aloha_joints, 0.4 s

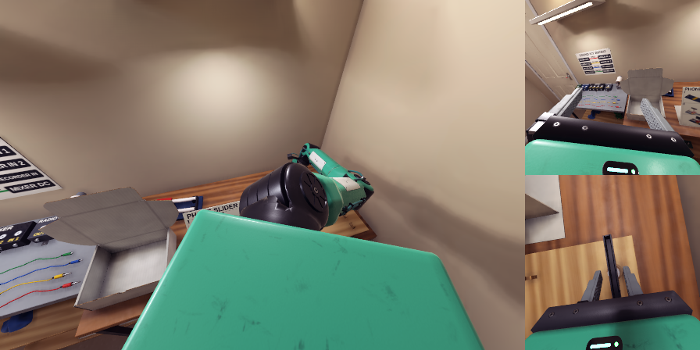R joints -47 38 61 63 -95 80 -102, 53 -800 111, 37 21 -91, 49 -87 0, 40. L joints 38 46 -3 142 -111 74 -4, 483 193 649, 72 -64 -27, -69 -61 -39, 110. Torso joints 907. Base. Head -78 45. Camera 69 -81 851, 15 -69 -71, -98 -21 0
[0.665, 0.802, -0.044, 2.485, -1.936, 1.297, -0.065, 1.00, -0.819, 0.656, 1.057, 1.092, -1.650, 1.396, -1.784, 0.36, 0.907, 0.000, 0.000, 0.000, -1.361, 0.784]

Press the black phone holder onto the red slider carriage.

[0.664, 0.802, -0.044, 2.485, -1.936, 1.297, -0.065, 1.00, -0.788, 0.660, 1.025, 1.045, -1.656, 1.371, -1.815, 0.36, 0.907, 0.000, 0.000, 0.000, -1.361, 0.784]
